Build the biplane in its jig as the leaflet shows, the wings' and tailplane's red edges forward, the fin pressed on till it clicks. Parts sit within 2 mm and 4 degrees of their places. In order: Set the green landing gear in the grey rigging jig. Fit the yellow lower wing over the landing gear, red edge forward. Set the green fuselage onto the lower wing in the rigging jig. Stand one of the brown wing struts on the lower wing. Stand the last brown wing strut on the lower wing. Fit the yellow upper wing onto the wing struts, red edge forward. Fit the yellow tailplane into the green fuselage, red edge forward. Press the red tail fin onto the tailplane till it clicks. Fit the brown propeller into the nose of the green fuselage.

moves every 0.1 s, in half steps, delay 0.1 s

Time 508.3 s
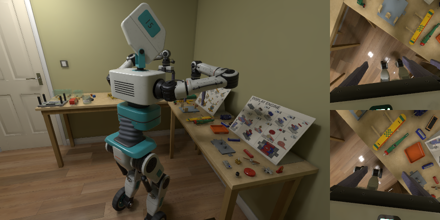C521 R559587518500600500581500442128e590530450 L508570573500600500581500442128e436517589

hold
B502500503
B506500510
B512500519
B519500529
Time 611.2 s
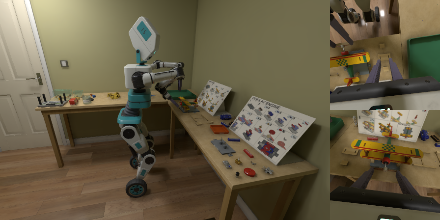C521 R536623610567572516523500403083e531537547 L546599664500600500477500597030e481535703

hold
hold
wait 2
R503500500
R504500499
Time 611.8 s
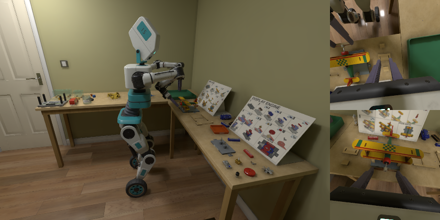C521 R536623610566573515523499403083e531536547 L546599664500600500477500597030e481535703

R507500500
R508500501
R507500502
R506500501
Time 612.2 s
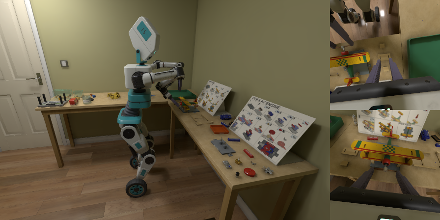C521 R538623610566573515523499403083e531536547 L546599664500600500477500597030e481535703

hold
hold
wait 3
R506500501
R511500502
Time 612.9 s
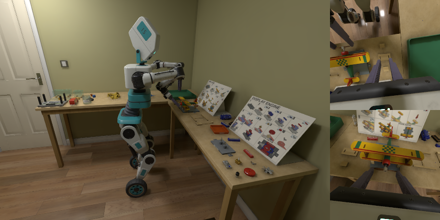C521 R538623610566573515523499403083e531536546 L546599664500600500477500597030e481535703

R512500503
R511500502
R508500501
R506500501
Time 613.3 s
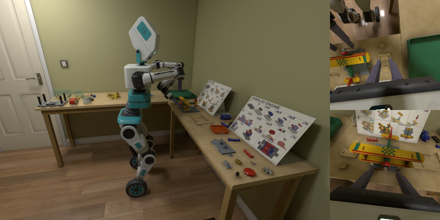C521 R541623611566573515523499403083e532536545 L546599664500600500477500597030e481535703

hold
R502500499
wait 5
R499500498
hold
hold
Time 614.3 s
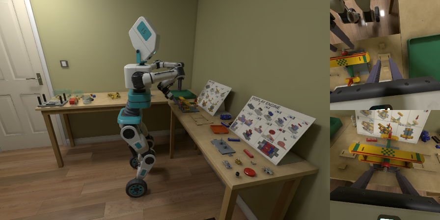C521 R541623610566573516523499403083e532536545 L546599664500600500477500597030e481535703

hold
hold
hold
hold
R502500499
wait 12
R498500501500502500517
hold
hold
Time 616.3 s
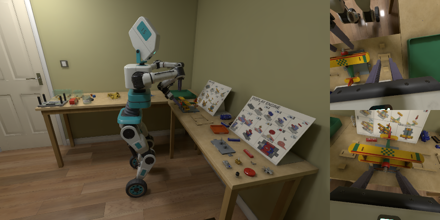C521 R541623610566573515523499403083e532536545 L546599664500600500477500597030e481535703

hold
hold
hold
R500494500
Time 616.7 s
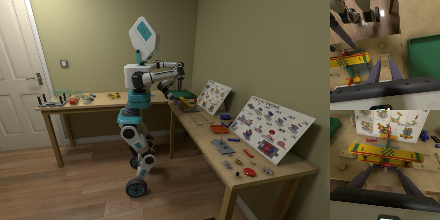C521 R541623610566573515522499403100e532536545 L546599664500600500477500597030e481535703

R500482500
R500462500
R500442500
R502426499
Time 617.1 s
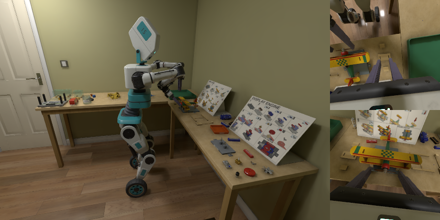C521 R541617610566573515523500403100e531531543 L546599664500600500477500597030e481535703

R502422499
R500434500
R500456500
R500476500
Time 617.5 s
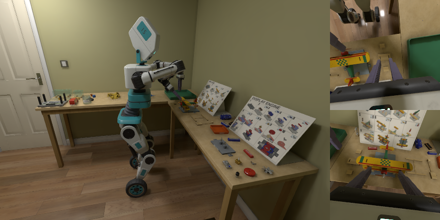C521 R541602610566573515523500403100e531523539 L546599664500600500477500597030e481535703

R500490500
hold
hold
hold
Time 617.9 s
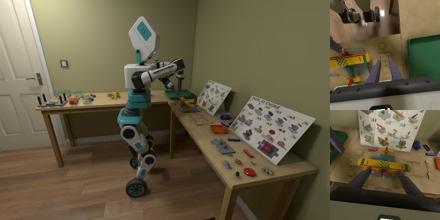C521 R541599610566573515523499403100e530522539 L546599664500600500477500597030e481535703

hold
hold
hold
hold
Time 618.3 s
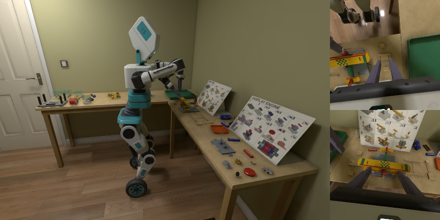C521 R541600610566573515523499403100e530522539 L546599664500600500477500597030e481535703

hold
hold
hold
hold
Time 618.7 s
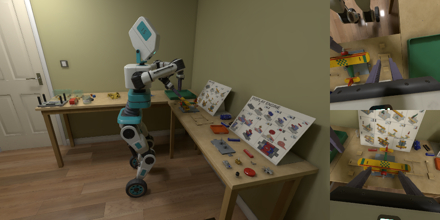C521 R541600610566573515523499403100e530522539 L546599664500600500477500597030e481535703

done
